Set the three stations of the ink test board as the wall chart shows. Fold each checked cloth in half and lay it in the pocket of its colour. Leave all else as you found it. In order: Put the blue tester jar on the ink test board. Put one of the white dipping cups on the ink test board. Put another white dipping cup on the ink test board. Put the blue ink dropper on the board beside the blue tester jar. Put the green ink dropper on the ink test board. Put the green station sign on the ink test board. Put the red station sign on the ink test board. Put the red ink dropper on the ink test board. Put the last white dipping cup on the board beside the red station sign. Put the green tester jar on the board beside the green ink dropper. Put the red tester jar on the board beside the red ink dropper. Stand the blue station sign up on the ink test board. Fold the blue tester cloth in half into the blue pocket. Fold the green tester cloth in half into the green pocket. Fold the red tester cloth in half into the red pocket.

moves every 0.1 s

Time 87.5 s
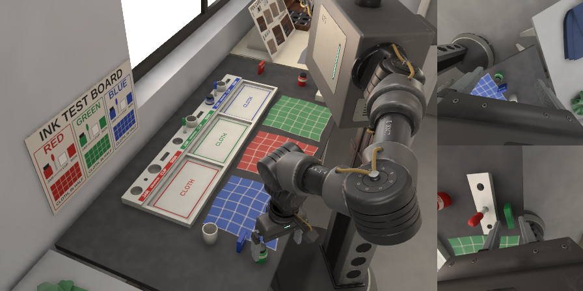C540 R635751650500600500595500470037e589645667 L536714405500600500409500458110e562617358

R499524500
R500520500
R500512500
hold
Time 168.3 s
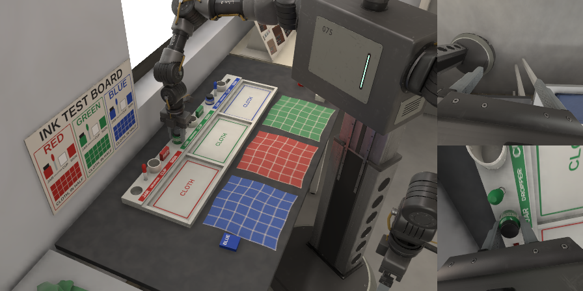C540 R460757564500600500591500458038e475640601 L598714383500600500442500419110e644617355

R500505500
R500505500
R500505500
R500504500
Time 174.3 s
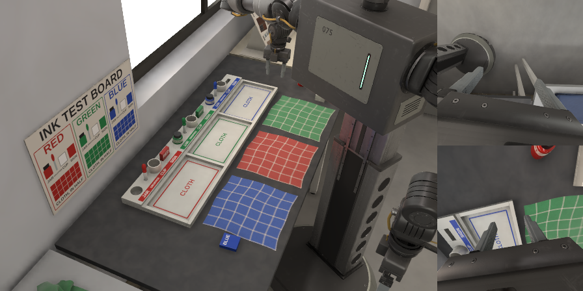C540 R567742663500600499591499458058e518646639 L598714383500600500442500419110e644617355

R542502523e541516511
R542502522e542512510
R542501521e545508510
R542501521e546503509
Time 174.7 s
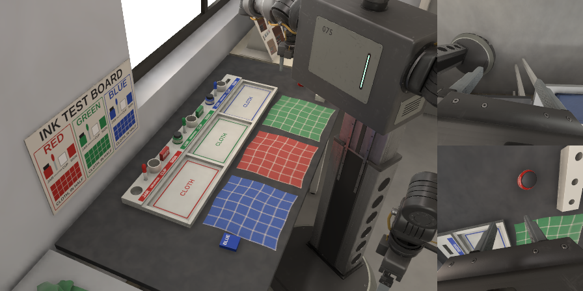C540 R583743671500600500591499458058e535652643 L598714383500600500442500419110e644617355

R538502520e545503507
R533501518
R526501514
R520501511
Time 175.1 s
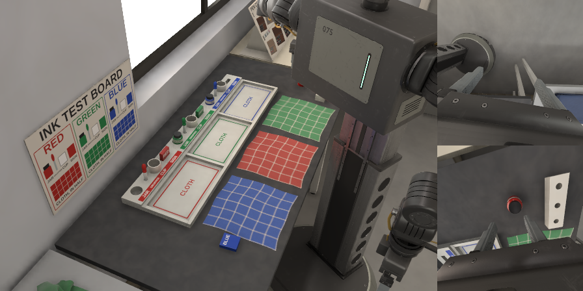C540 R597743678500600499591500458058e552653645 L598714383500600500442500419110e644617355

R513501507
R508500504
R504500502
hold
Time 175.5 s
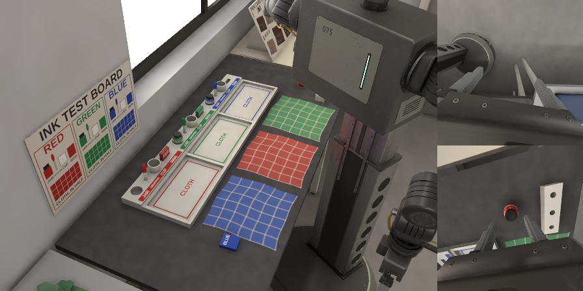C540 R601744680500600500591500458058e557653645 L598714383500600500442500419110e644617355

hold
R500500500
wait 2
R501504500
R501508499
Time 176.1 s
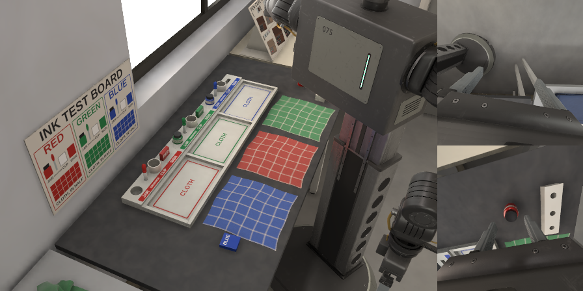C540 R601744680500600500591500458058e557653645 L598714383500600500442500419110e644617355

R501514498
R501517498
R501521499
R501522500
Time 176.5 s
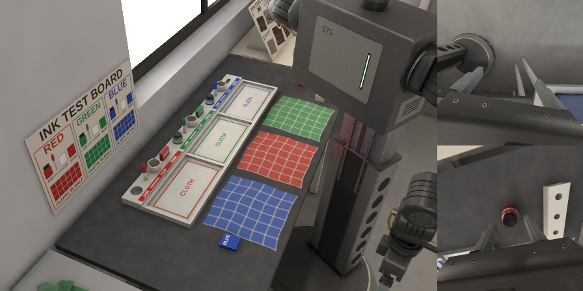C540 R601752680500600500591500458058e560656644 L598714383500600500442500419110e644617355

R501523500
R500520500501499500500
R500516500
R499511500
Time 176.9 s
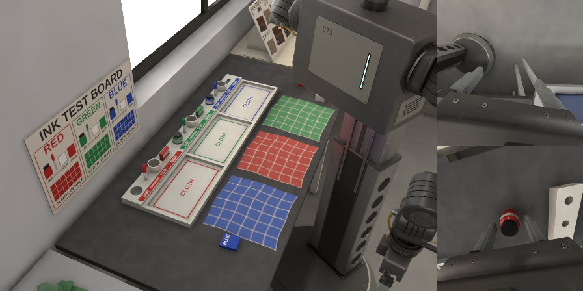C540 R601759680500600500591500459058e563660642 L598714383500600500442500419110e644617355

R500506500
hold
hold
hold
R500500500500500500493
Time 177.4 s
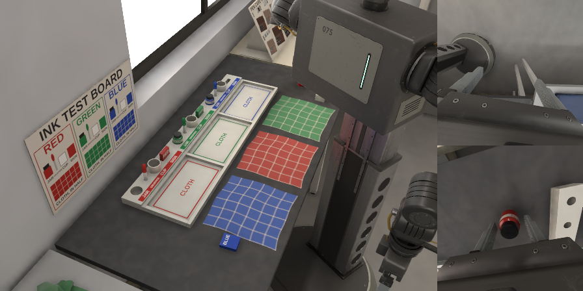C540 R601760680500600501591500459058e564661641 L598714383500600500442500419110e644617355

hold
R500500500500500500493
R500500500500500500493
hold
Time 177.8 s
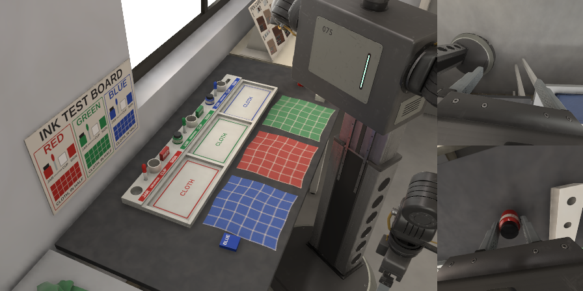C540 R601760680500600500591500459044e564661641 L598714383500600500442500419110e644617355

R500500500500500500493
hold
R500500500500500500493
hold
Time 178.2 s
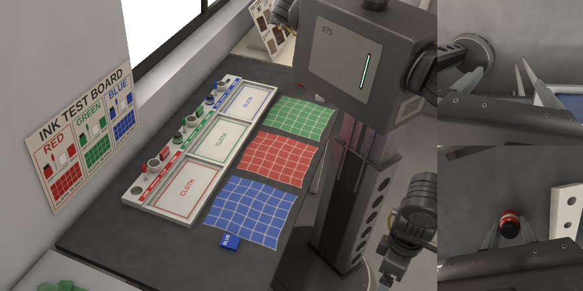C540 R601760680500600500591500459039e564661641 L598714383500600500442500419110e644617355

R500500500500500500493
R500500500500500500504
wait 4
R500497500
R500493500
R500487501
R500483500
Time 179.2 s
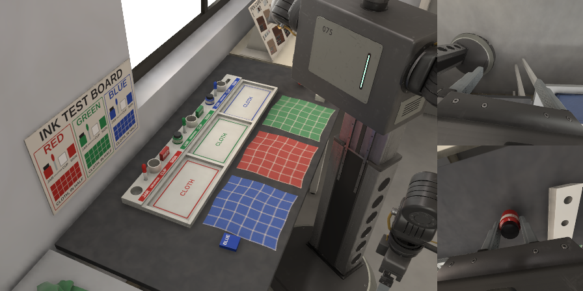C540 R601757680500600501591500459039e563660642 L598714384500600500442500419110e644617355

R500479500
R499476499e488491504
R496473497
R489472495
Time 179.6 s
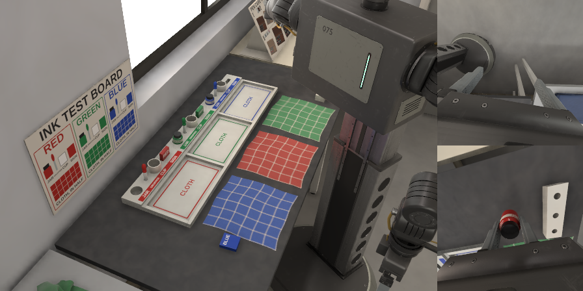C540 R600747679500600501591500459039e558656644 L598714384500600500442500419110e644617355

R478478489
R469486484
R461494480
R458498479
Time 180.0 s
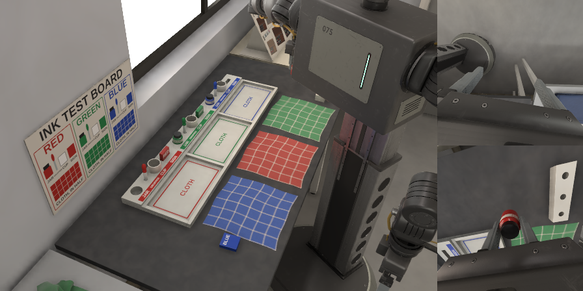C540 R588742673500600501591500459039e542651645 L598714383500600500442500419110e644617355

R457499479
R458499479
R458498478
R458499478
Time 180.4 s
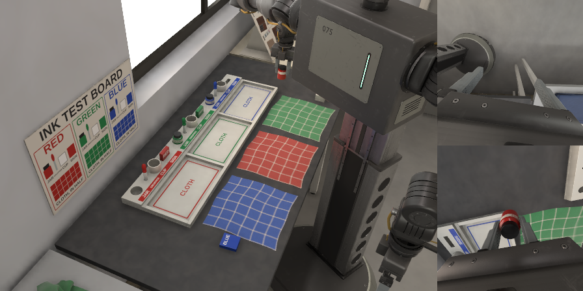C540 R571742665500600501591500459039e525644642 L598714384500600500442500419110e644617355

R458499478
R459499477
R460499475
R460499473
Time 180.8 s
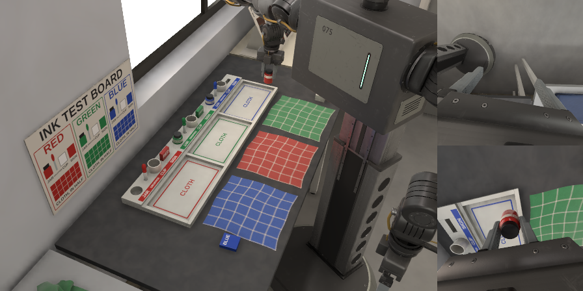C540 R555742656500600501591500459039e512634639 L598714384500600500442500419110e644617355

R462499471
R464498470
R465499468
R466499467
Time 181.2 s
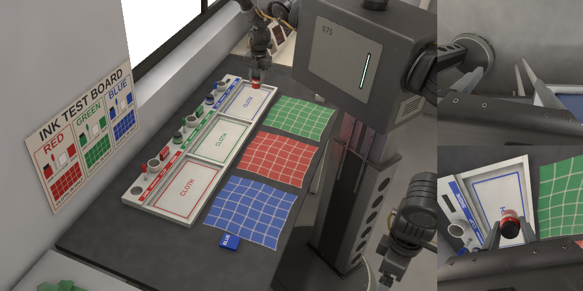C540 R541742644500600501591500459039e505623636 L598714383500600500442500419110e644617355

R468499465
R469499464
R471499462
R472500461e499487498
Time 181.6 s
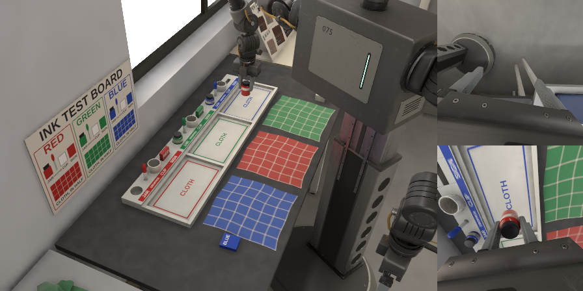C540 R529741629500600501591500459039e501615633 L598714383500600500442500419110e644617355

R474500461
R474499460
R476499460
R476500460499501500500
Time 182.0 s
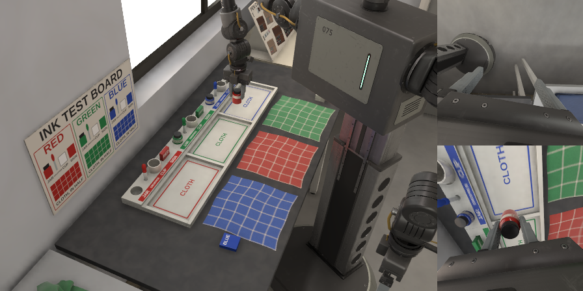C540 R518741614500600501591500459039e501613633 L598714383500600500442500419110e644617355

R475500459
R477500462
R484500475
R494500490
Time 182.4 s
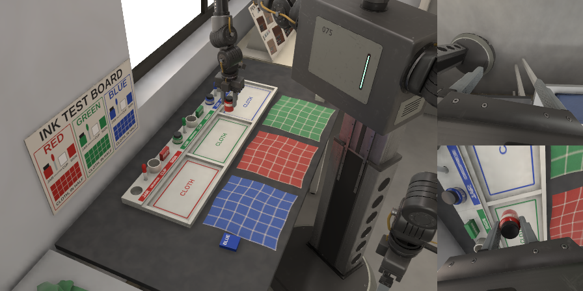C540 R511741602500600500591500458039e500616632 L598714383500600500442500419110e644617355

hold
hold
hold
hold
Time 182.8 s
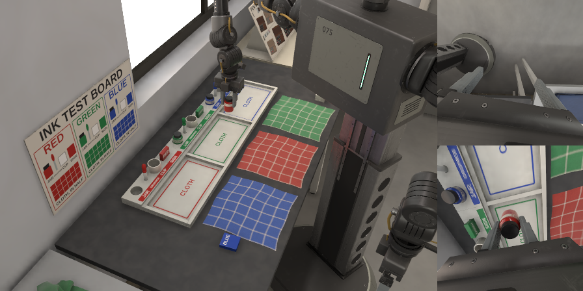C540 R511741602500600500591500458039e500616632 L598714384500600500442500419110e644617355

R491499484501499500500
R482499468
R477500457
R477500458
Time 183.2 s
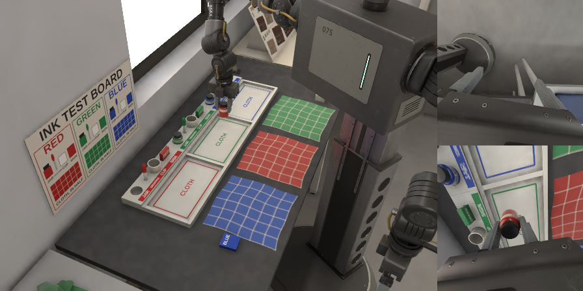C540 R504742590500600500591500459039e500622632 L598714383500600500442500419110e644617355

R477500457
R477500458
R478500457
R479500458
